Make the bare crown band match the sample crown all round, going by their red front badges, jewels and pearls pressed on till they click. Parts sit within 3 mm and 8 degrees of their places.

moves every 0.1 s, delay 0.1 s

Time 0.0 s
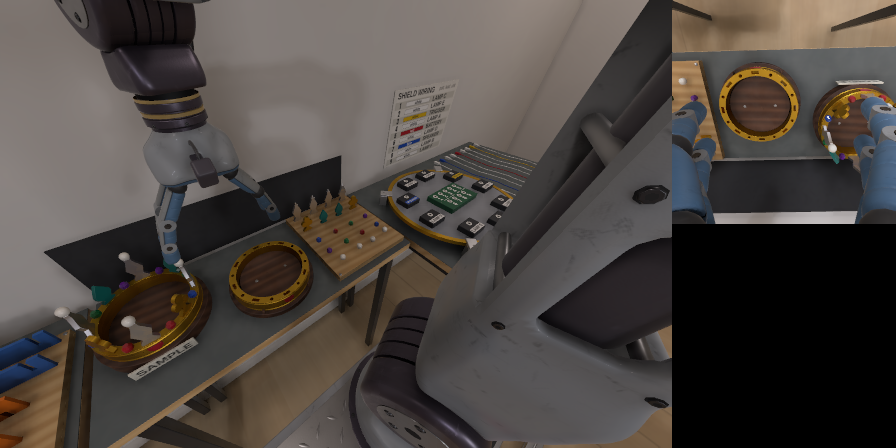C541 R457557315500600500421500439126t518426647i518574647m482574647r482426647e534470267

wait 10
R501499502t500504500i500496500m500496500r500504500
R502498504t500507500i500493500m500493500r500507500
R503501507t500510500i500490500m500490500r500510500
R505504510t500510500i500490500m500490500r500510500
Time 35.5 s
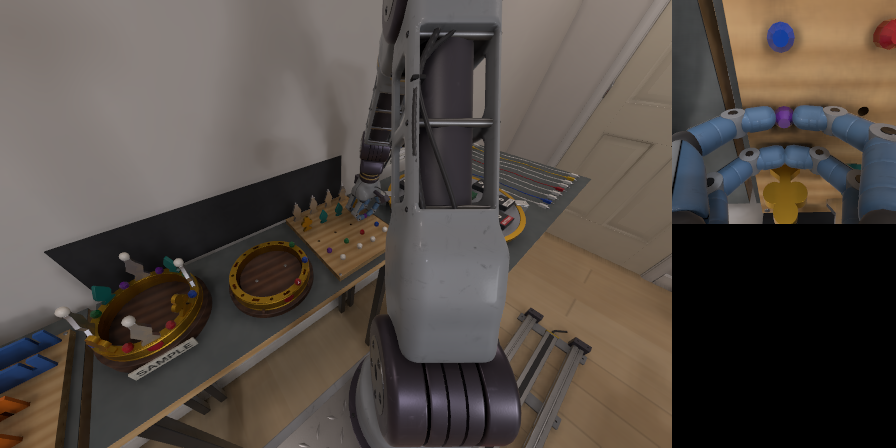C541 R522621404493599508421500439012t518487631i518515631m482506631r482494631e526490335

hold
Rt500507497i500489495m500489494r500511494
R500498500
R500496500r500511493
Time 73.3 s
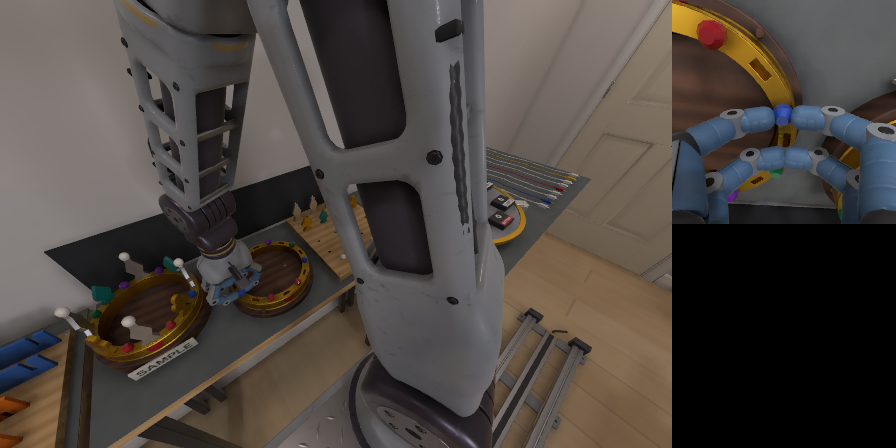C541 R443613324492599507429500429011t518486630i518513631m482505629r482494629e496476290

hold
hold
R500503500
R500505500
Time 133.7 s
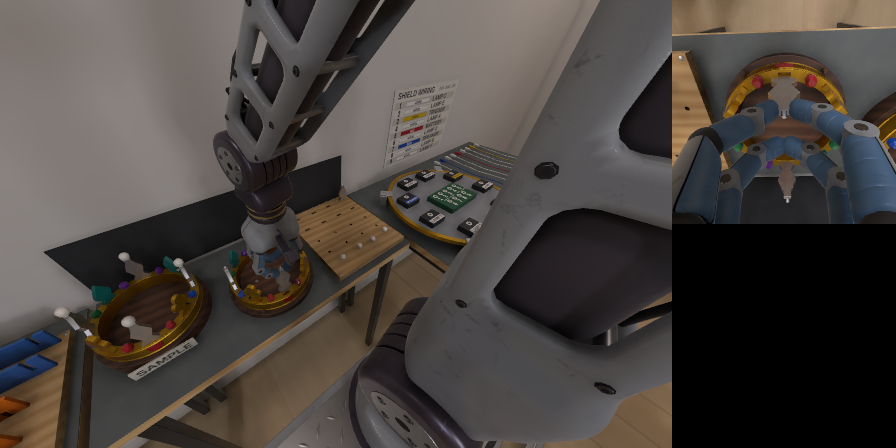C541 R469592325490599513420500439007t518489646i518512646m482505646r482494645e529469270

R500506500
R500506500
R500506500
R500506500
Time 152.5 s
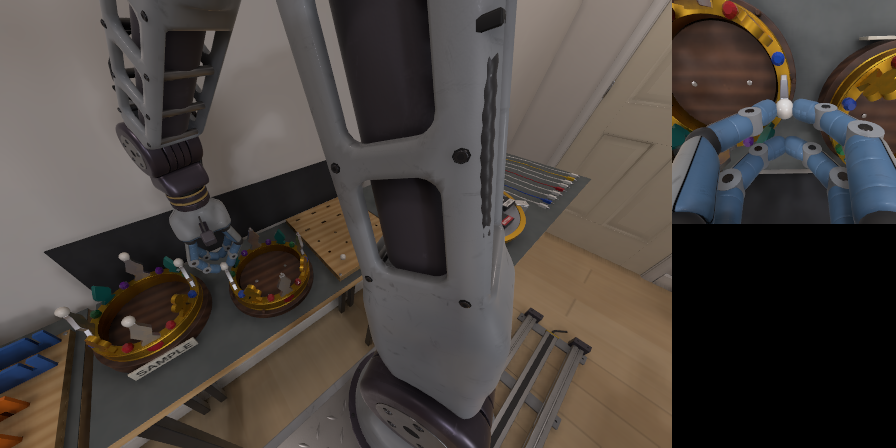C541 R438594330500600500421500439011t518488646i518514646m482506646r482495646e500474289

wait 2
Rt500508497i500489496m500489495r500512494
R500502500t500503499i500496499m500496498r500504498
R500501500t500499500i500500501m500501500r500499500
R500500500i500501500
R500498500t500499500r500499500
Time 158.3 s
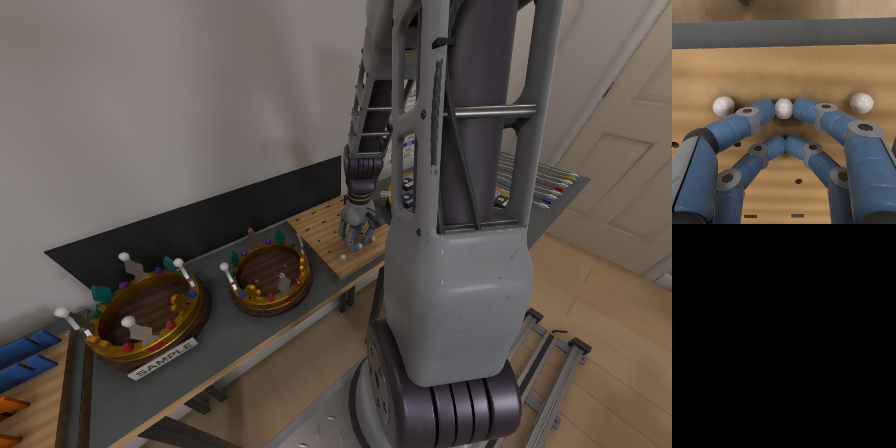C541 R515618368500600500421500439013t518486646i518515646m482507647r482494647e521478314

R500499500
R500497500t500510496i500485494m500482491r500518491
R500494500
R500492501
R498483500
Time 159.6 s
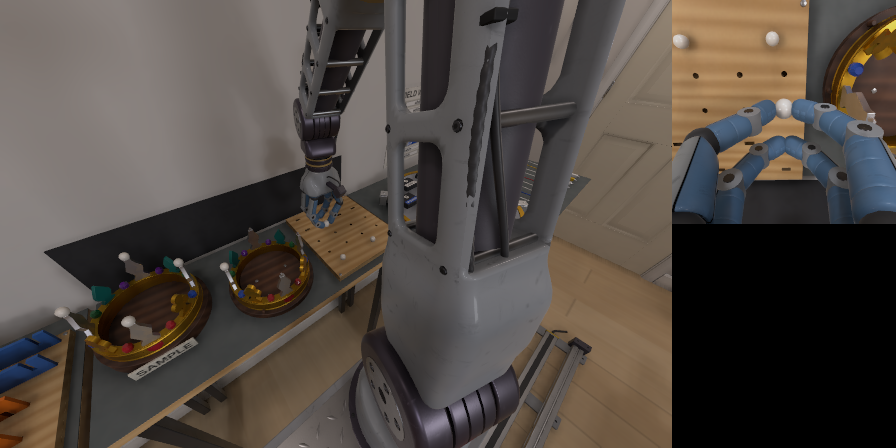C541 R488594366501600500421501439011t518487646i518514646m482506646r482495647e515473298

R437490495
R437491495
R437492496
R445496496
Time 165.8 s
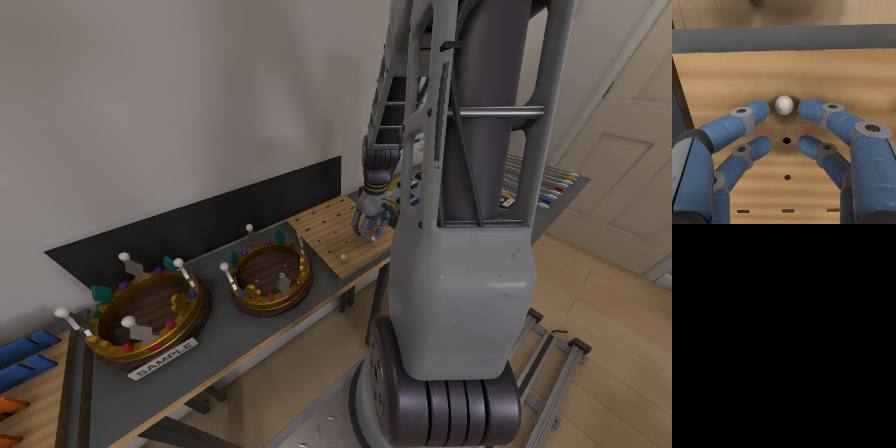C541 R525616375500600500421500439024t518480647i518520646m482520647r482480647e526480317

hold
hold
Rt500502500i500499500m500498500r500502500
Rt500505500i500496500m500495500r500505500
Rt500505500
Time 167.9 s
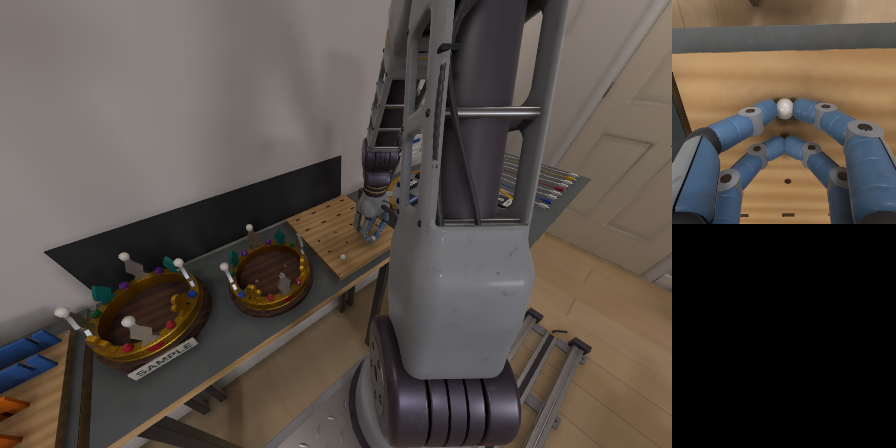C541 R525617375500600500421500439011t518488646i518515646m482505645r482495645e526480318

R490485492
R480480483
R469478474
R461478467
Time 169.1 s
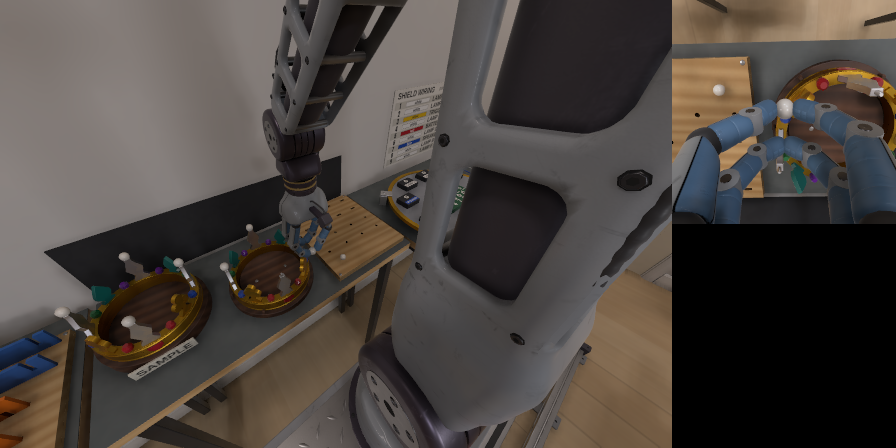C541 R482592338501600501421501439011t518488646i518515646m482505645r482495645e522470279

R466491471
R475498480
R487501490
R496500496
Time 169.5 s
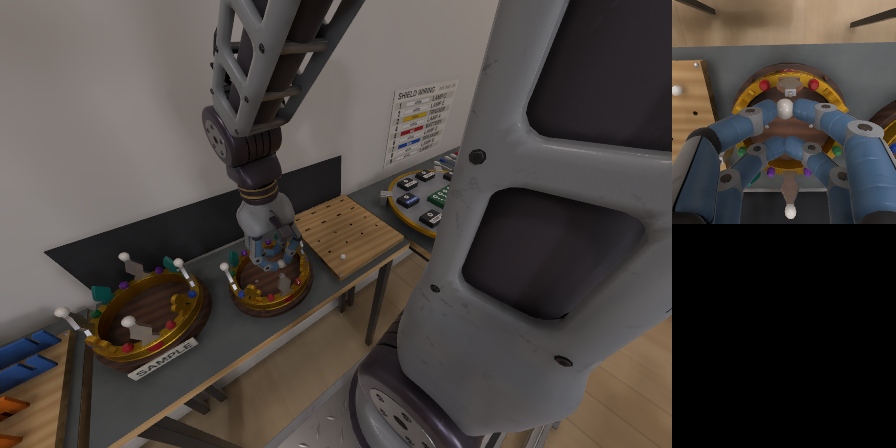C541 R469589327501600500421501439011t518488646i518515646m482505645r482495645e523469275

hold
R500500500
hold
R501504499
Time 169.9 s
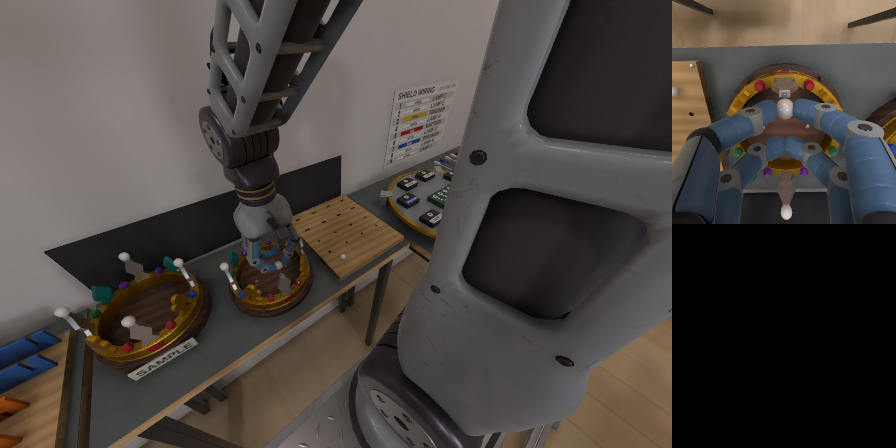C541 R469589326500600500421500439011t518488646i518515646m482505645r482495645e523469275

R502507498
R501507498
R500506499
R500506500
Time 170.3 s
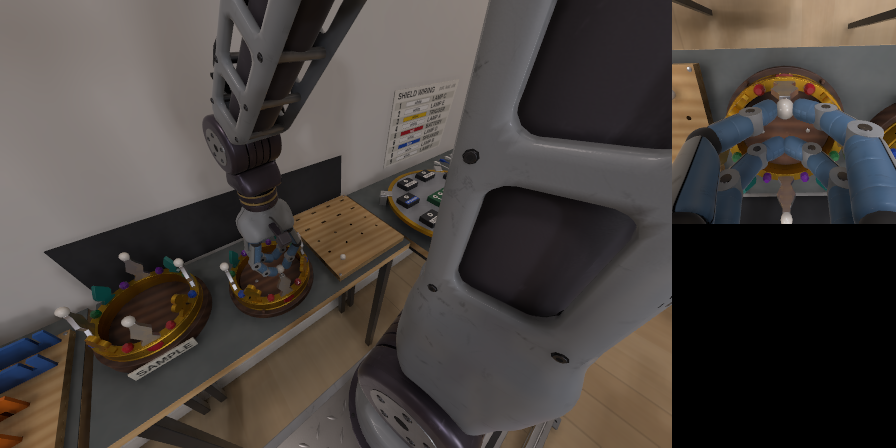C541 R469591326500600500421500439011t518488646i518515646m482505645r482495645e522469276

R500506500
hold
hold
hold
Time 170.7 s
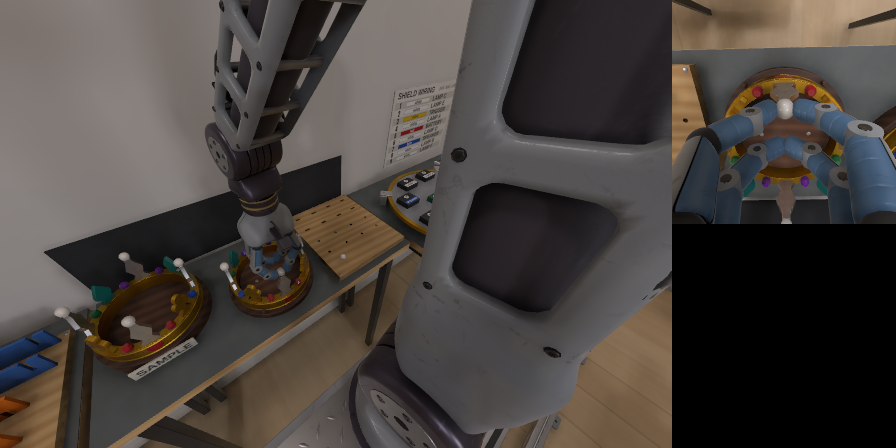C541 R469593326500600500421500439011t518488646i518515646m482505645r482495645e521470277

R500502500
R500504500
R500505500
R500504500
R500504500
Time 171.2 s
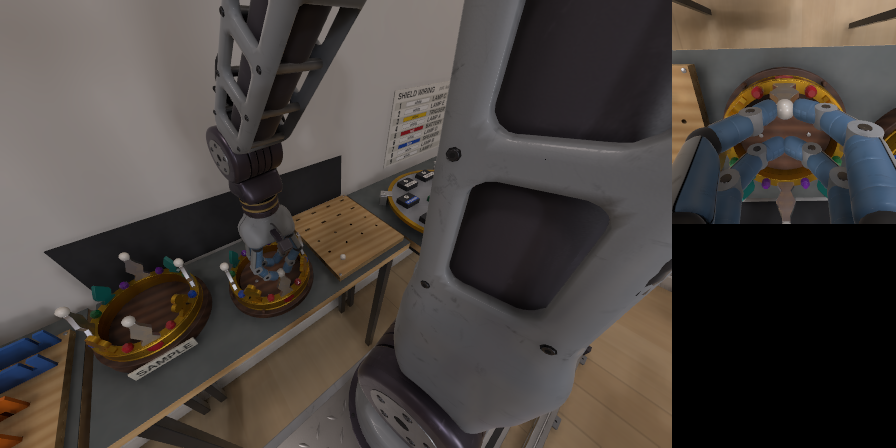C541 R469594326500600500421500439011t518488646i518515646m482505645r482495645e520470277

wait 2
R500501500t500506498i500492498m500493497r500507497
R500500500t500501500i500499500m500499500r500501500
R500500500t500499500i500501500m500501500r500499500
R500499500
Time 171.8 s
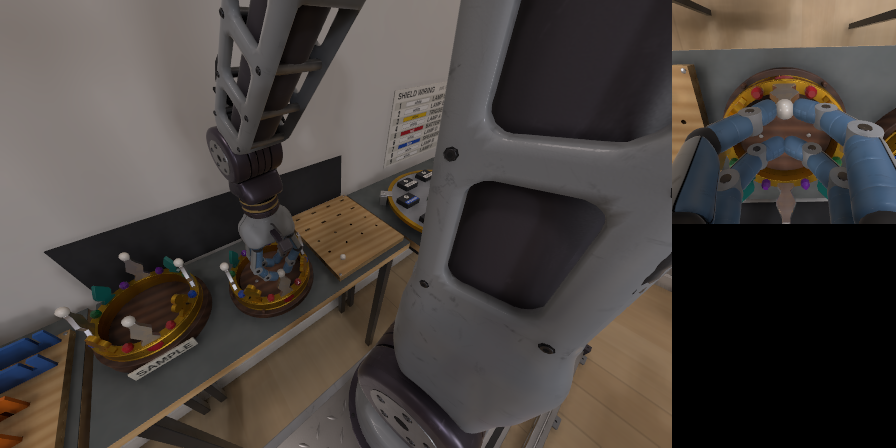C541 R469594326500600500421500439013t518487646i518515646m482506646r482494646e520470278

R500498500t500499499i500501499m500501499r500499499
R500495500t500499500i500501500
R500490500t500495500i500505500m500505500r500495500
R502487501t500494501i500506501m500510501r500490501
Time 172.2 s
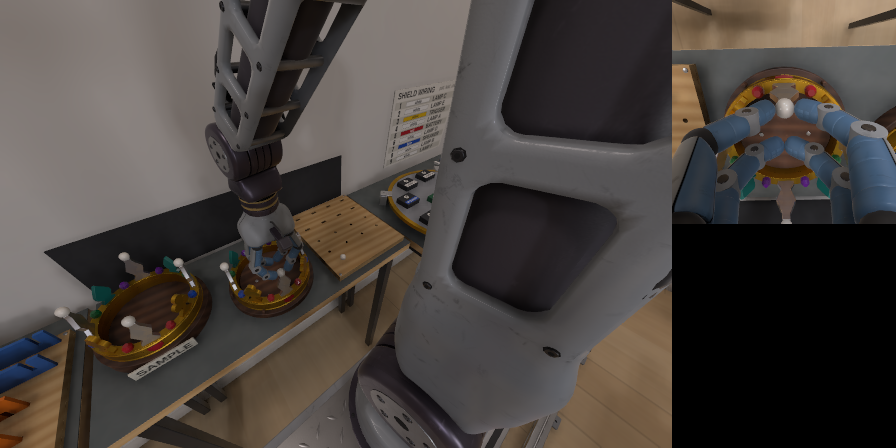C541 R469593326500600500421500439016t518485646i518517646m482508645r482492645e521470277

R509487508i500505500m500511501r500489501
R517490517t500498500i500501500
R528503528i500499500
R537517536i500498500
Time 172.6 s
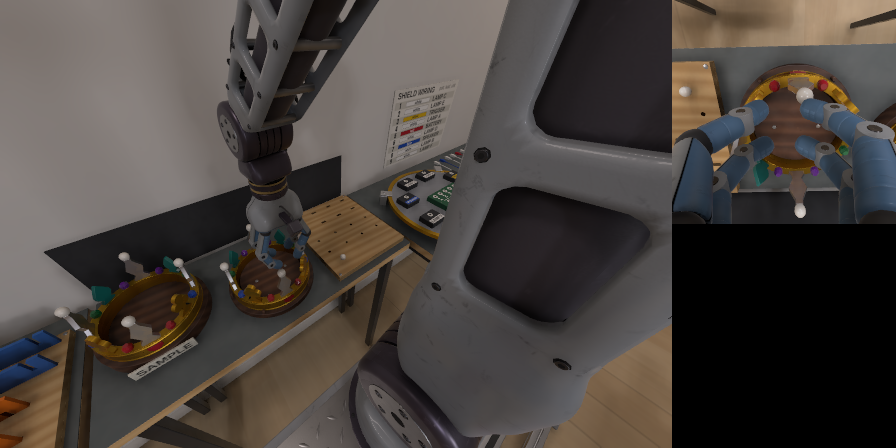C541 R474588331500600500421500439026t518480646i518522646m482518646r482482646e524469274

R541527539m500501500r500499500
R541530538
R540532537
R537533534
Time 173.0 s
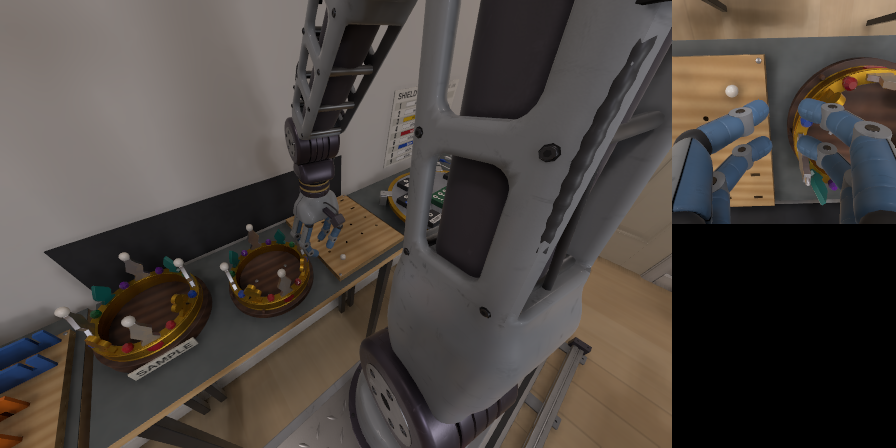C541 R492599347499600499421499439024t518480646i518520646m482519646r482481646e520470285

R528531526
R518526516
R508515508
hold
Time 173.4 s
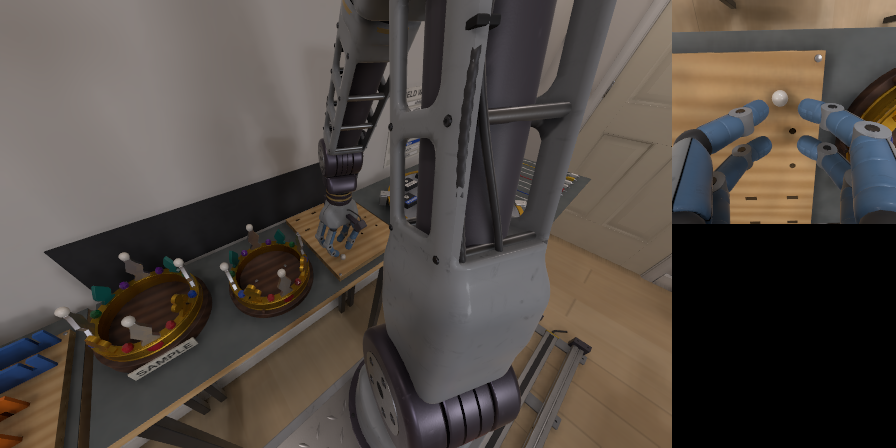C541 R502611357499600499421499439024t518480646i518520646m482520646r482480646e518474301

R500500500
hold
R500501500
R500507500
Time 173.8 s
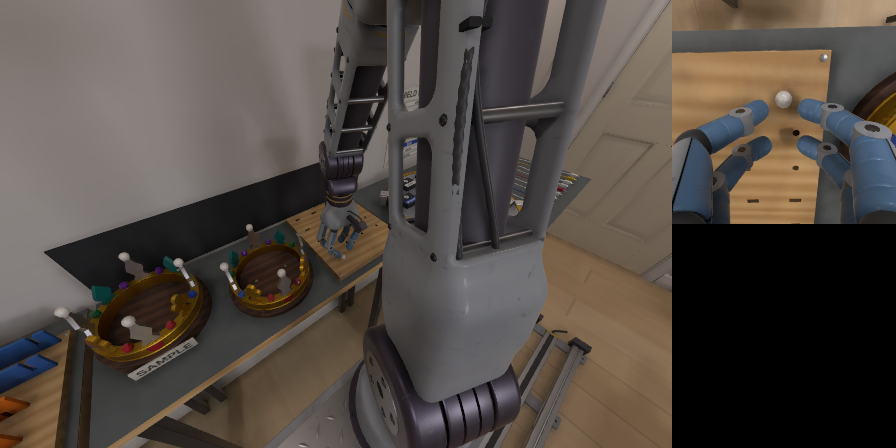C541 R502612357500600500421500439024t518480646i518520646m482520646r482480646e518474303

R500513500
R500514500
R500512500
R500507500
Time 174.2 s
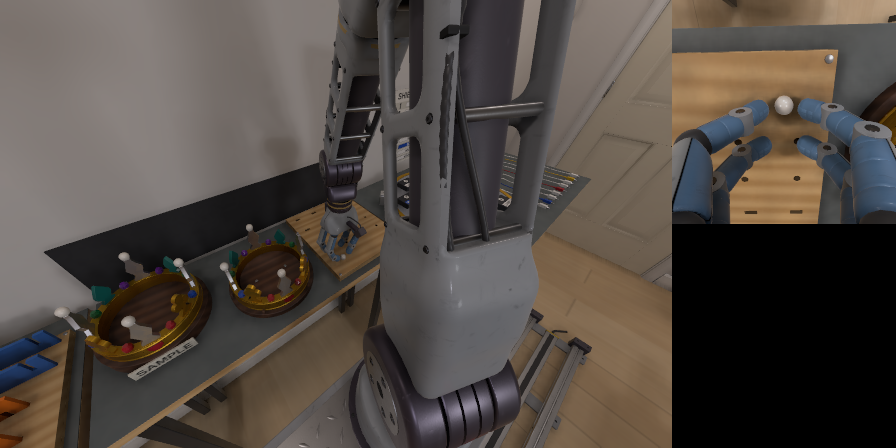C541 R502617357500600500421500439024t518480646i518520646m482520646r482480646e516476306

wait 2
Rt500501500i500499500m500499500r500501500
Rt500504500i500496500m500496500r500504500
hold
Rt500504500i500496500m500496500r500504500
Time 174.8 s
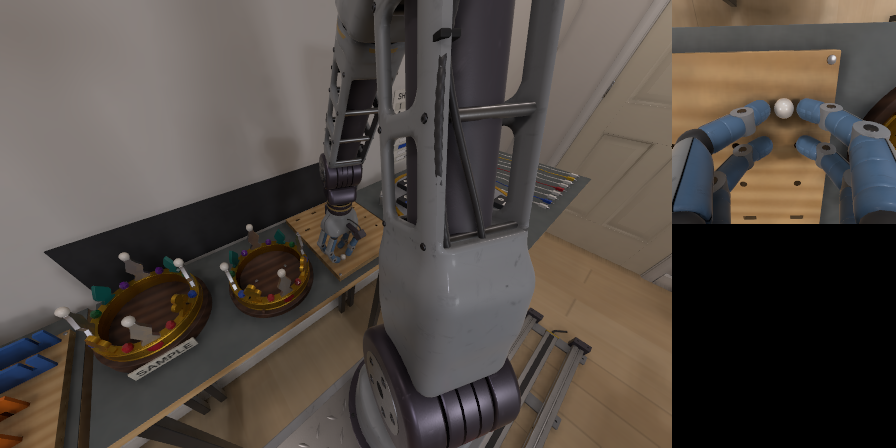C541 R502618357500600500421500439020t518482646i518518646m482518646r482482646e516476308

Rt500504500i500495500m500496500r500505500
Rt500504500m500496500
Rt500502500i500498500m500496500r500505500
Rt500499500i500501500m500496500r500505500
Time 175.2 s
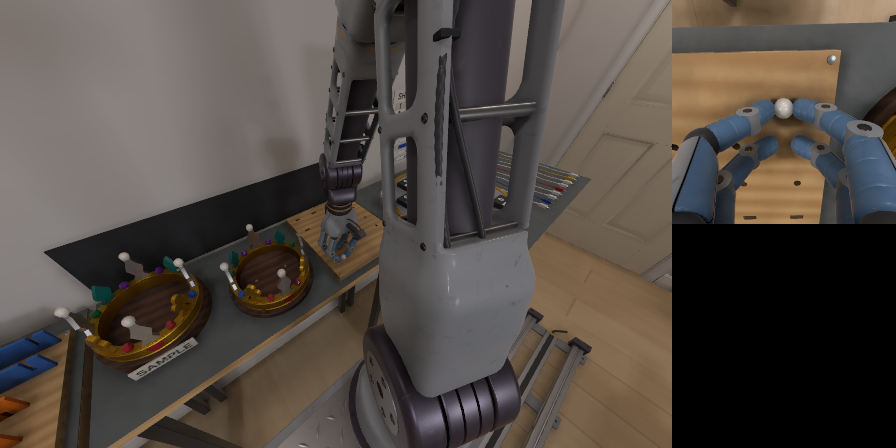C541 R502618357500600500421500439014t518486647i518515647m482513646r482487646e516476308

Rm500496500r500505500
Rm500496500r500505500
Rm500496500r500505500
Rm500495500r500504500
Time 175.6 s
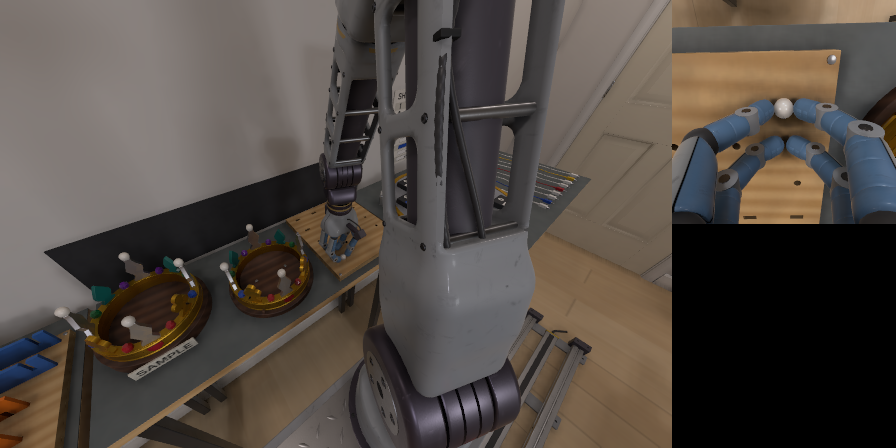C541 R502618357500600500421500439016t518484647i518516647m482509646r482493647e516476308

Rt500501500i500498500m500499500r500501500
Rt500506498i500491497m500493497r500507497
Rt500501500i500498500m500498500r500502500
Rt500502500i500497499m500496499r500504499
Rt500506498i500491497m500490496r500510496
Rt500511496i500485494m500484492r500516492
Rt500511495i500483493m500483491r500518491
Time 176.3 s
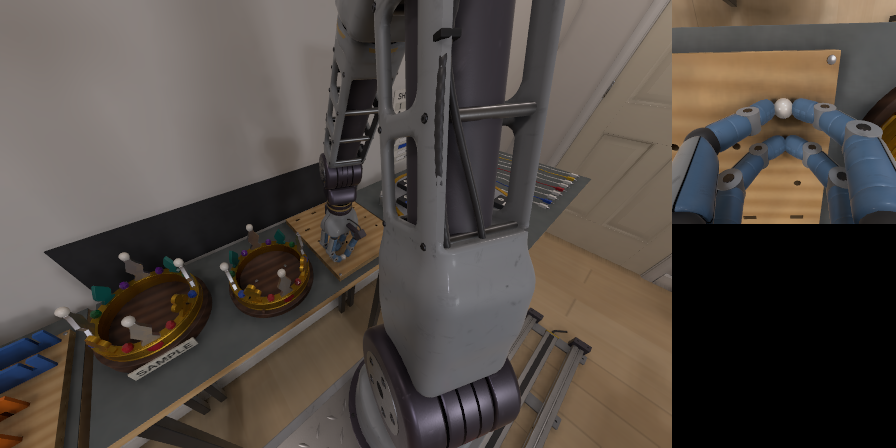C541 R502618357500600500421500439012t518486647i518514647m482507647r482495647e516476308

R500498500t500512495i500483493m500482491r500518491
R500496500
R500493500
R499489500
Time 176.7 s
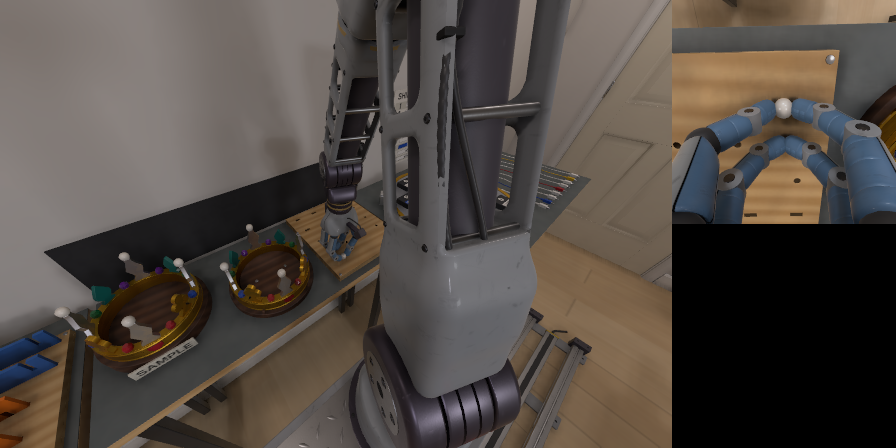C541 R502617357500600500421500439011t518487646i518513647m482506646r482495647e516476307

R495478500
R487467500
R474459501
R461457502
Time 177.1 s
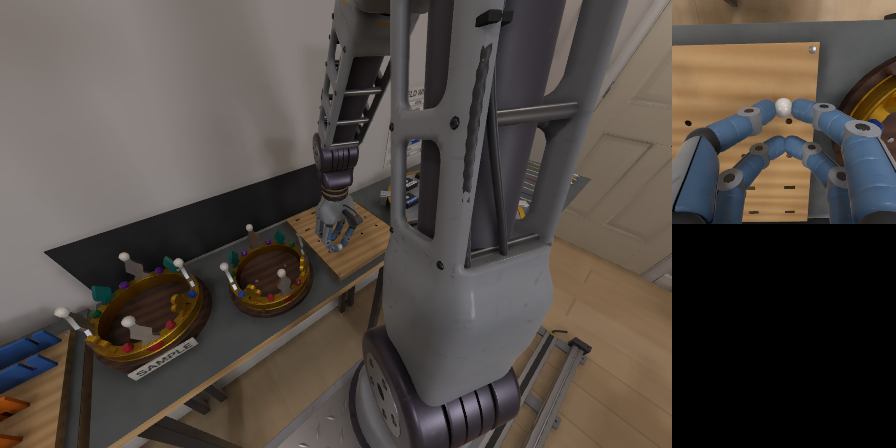C541 R498605357500600500421500439011t518487646i518513647m482506646r482495647e518473299

R453460502
R451467501
R459481501
R470494501
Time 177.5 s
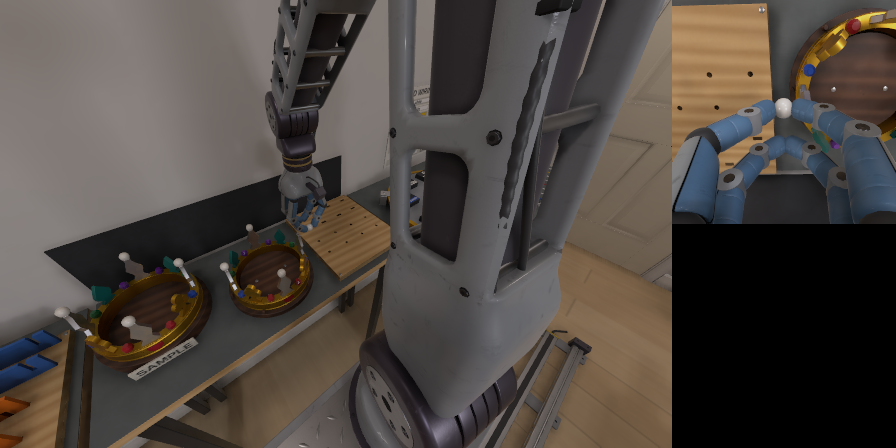C541 R479589358501600500421501439011t518487646i518513647m482506646r482495647e516472291

R484501500
R495501500
hold
hold
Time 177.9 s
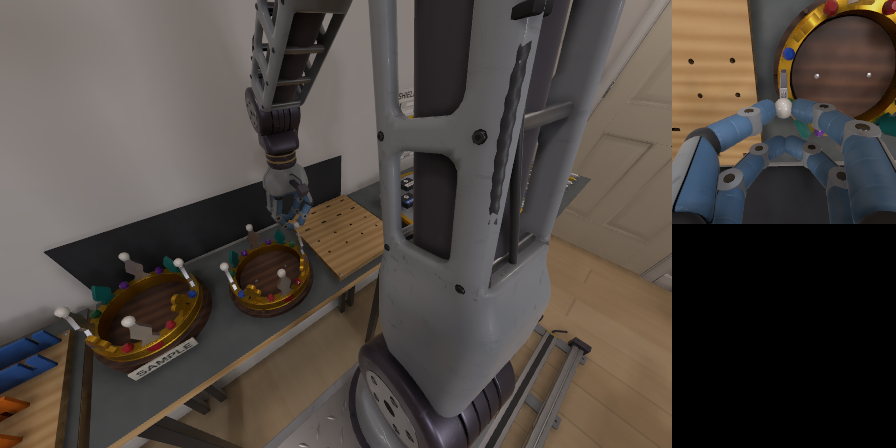C541 R473589358500600500421500439011t518487646i518513647m482506646r482495647e513472293

R501503498
R502505497
R501506498
R500507499
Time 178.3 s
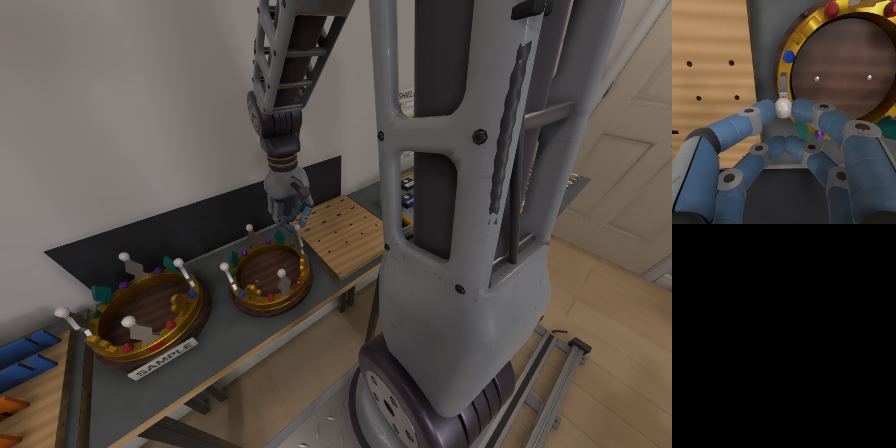C541 R473591357500600500421500439011t518487646i518513647m482506646r482495647e513472293

R500507500
R500505500
R500503500
hold
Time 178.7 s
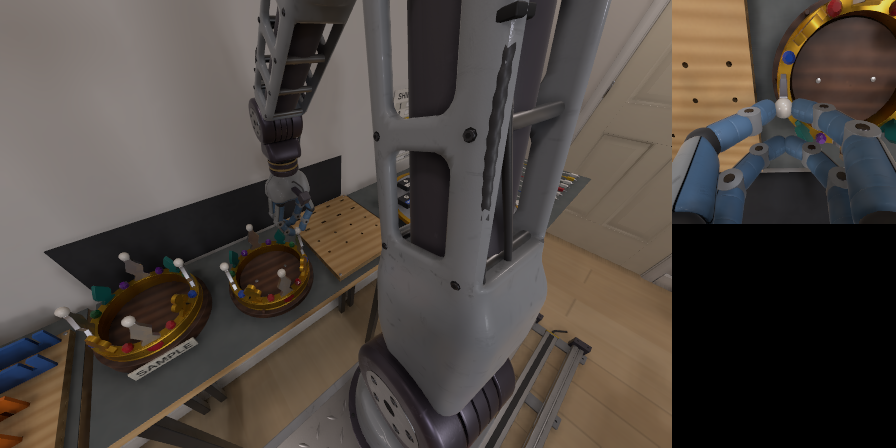C541 R473593357500600500421500439011t518487646i518513647m482506646r482495647e512473294

hold
hold
R500502500
R500504500
R500505500
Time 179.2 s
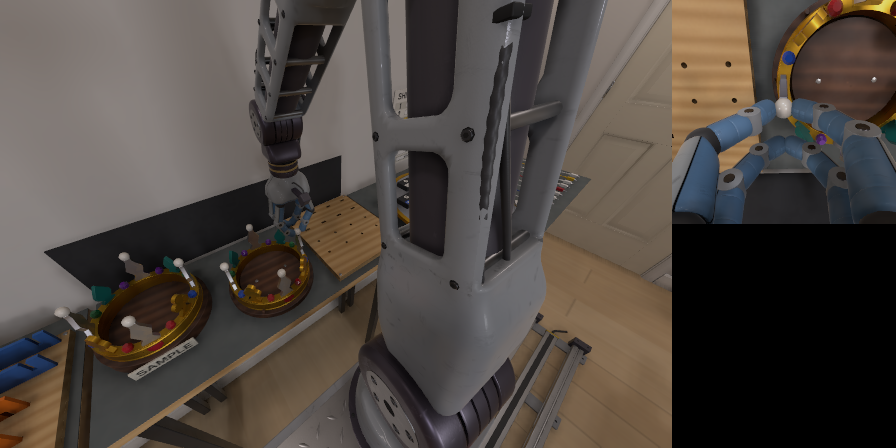C541 R473594357500600500421500439011t518487646i518513647m482506646r482495647e512473295

R500505500
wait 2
R500502500t500508497i500487495m500487494r500513494
Rt500503499i500495499m500495498r500505498
R500501500t500499500i500501500m500501500r500499500
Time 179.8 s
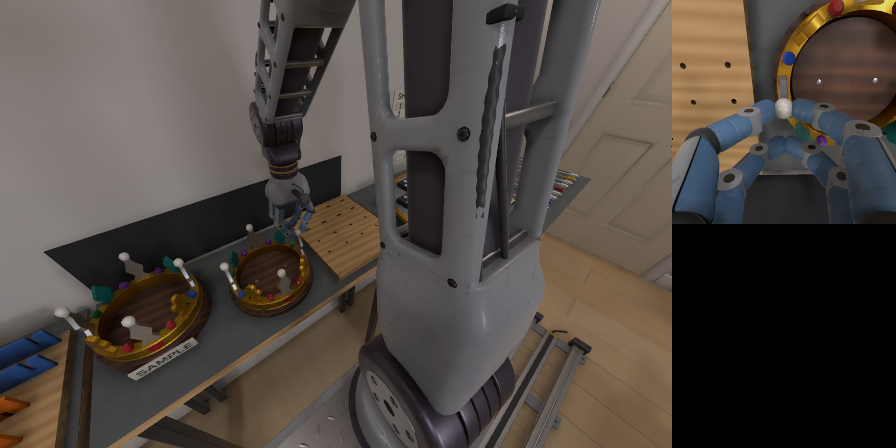C541 R473594357500600500421500439011t518486646i518514646m482506647r482495647e512473295

R500500500
R500498500t500499500i500501500m500501500r500499500
R500496500i500501500
R500491500t500497500i500503500m500502500r500498500
R500485500t500493500i500506500m500508500r500492500
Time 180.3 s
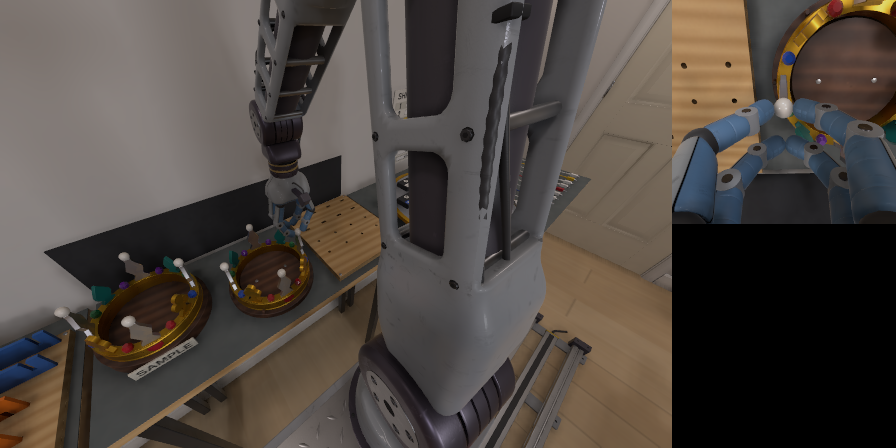C541 R473593357500600500421500439015t518485647i518516647m482508647r482493647e512473295

R501477499t500490500i500509500m500514500r500486500
R502470498t500489500i500511500m500516500r500482499
R507462491t500489500i500512500m500515500r500483500
R512458484t500489500i500512500m500514500r500485500
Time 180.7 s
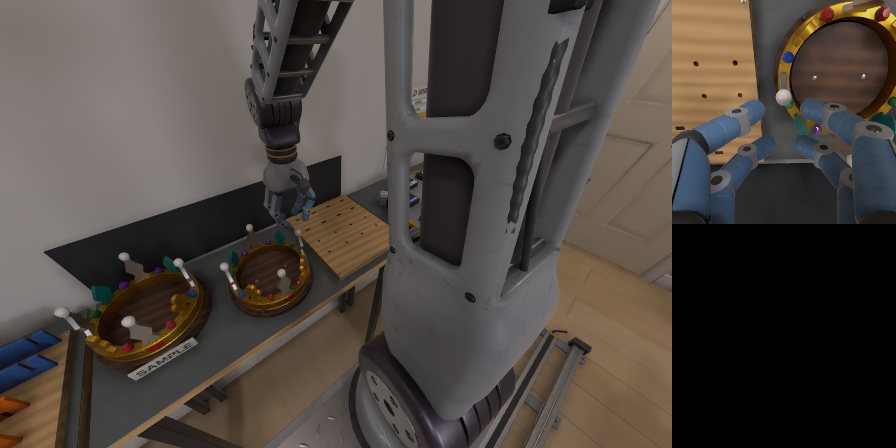C541 R474584356500600500421500439033t518475647i518524647m482519647r482482647e516471289

R513465483t500491500i500509500m500511500r500489500
R511477486t500496500i500505500
R507489491i500501500
Rt500502500
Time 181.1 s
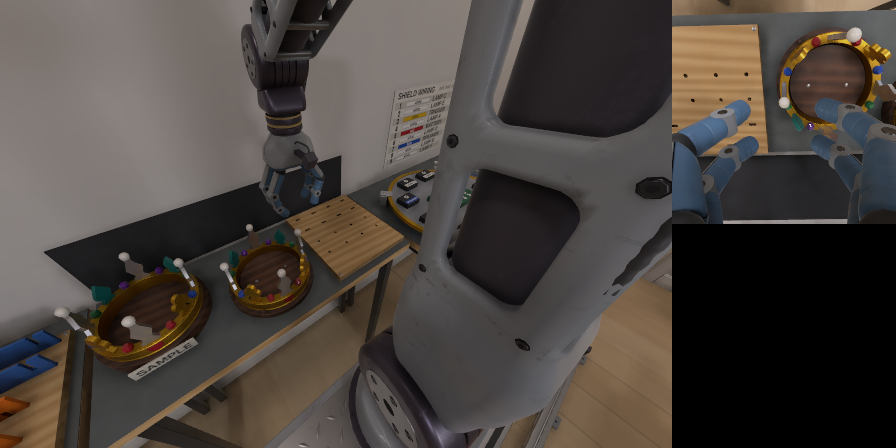C541 R479569350500600500421500439055t518464647i518535647m482533647r482467647e524469276

hold
Rt500501500
hold
hold
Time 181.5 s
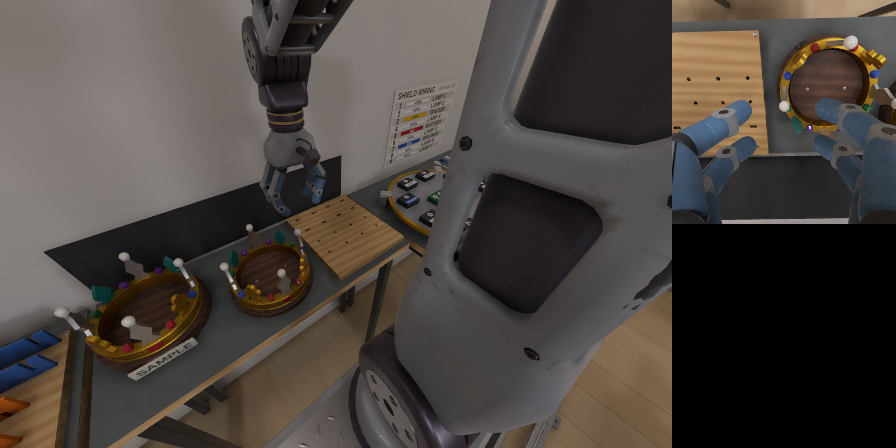C541 R479569349500600500421500439054t518466647i518535647m482535647r482466647e524469275

hold
hold
hold
hold
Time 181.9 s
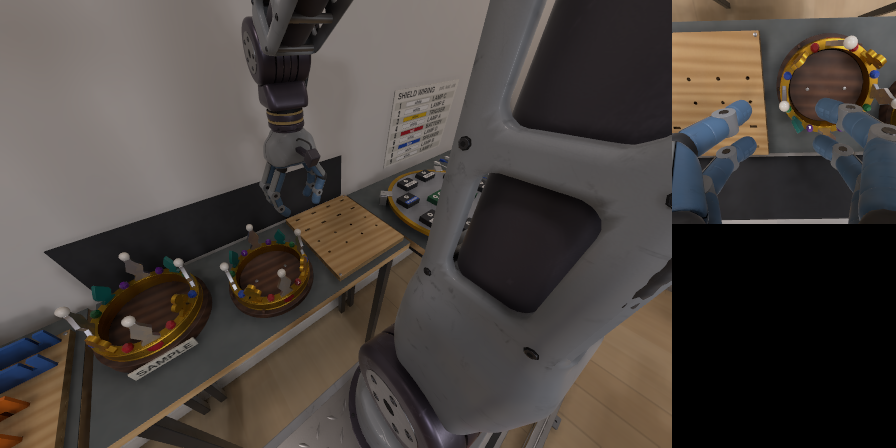C541 R479569349500600500421500439054t518465647i518535647m482535647r482466647e524469275

hold
hold
hold
hold
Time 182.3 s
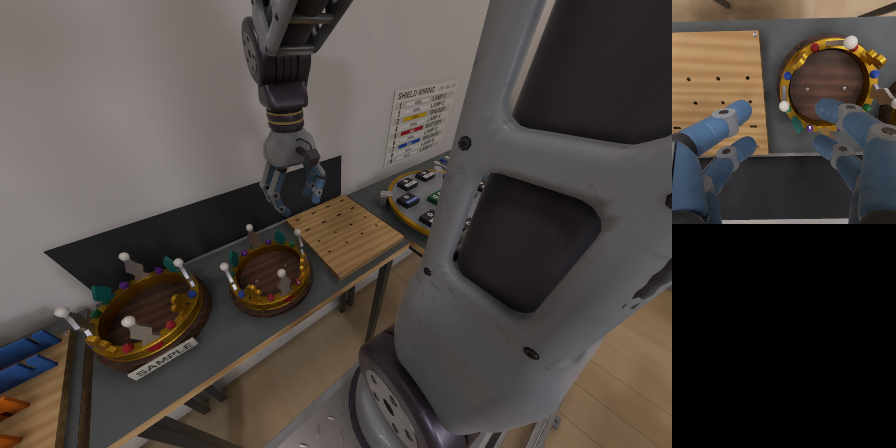C541 R479569349500600500421500439054t518465647i518535647m482535647r482466647e524469275

done
